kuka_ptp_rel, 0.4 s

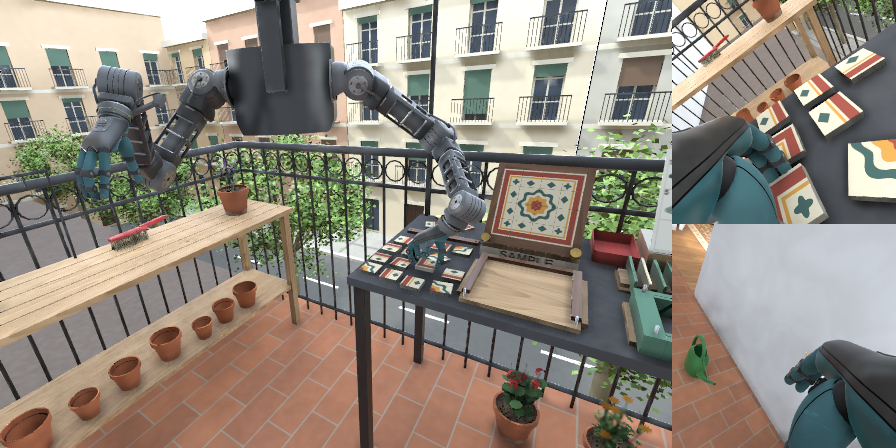R joints 33 26 -14 116 25 -104 23, 557 -244 375, 0 0 -100, 100 0 0, 96, tips 15 -12 123, 21 106 124, 4 106 125, -13 107 122. L joints -17 54 -3 89 86 -89 -123, 277 445 34, 0 1 -100, 46 89 1, 49, tips 15 -16 125, 24 -80 126, 7 -80 125, -10 -40 59. Torso joints 488. Base. Camera 1209 273 533, -93 -10 -36, -8 99 -6

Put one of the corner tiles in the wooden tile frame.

L: PTP_REL {A1 -9.57, A2 -0.74, A3 15.33, A4 -1.27, A5 6.87, A6 5.98, A7 12.38}
L: GRIP(35.1)
L: SET_thumb({thumb_x -1.4, thumb_y 8.9, thumb_z 2.5})
L: SET_index({index_x 0.0, index_y -4.7, index_z 0.3})
L: SET_middle({middle_x -0.2, middle_y -4.2, middle_z 0.5})
L: SET_ring({ring_x 0.0, ring_y -1.0, ring_z -1.6})
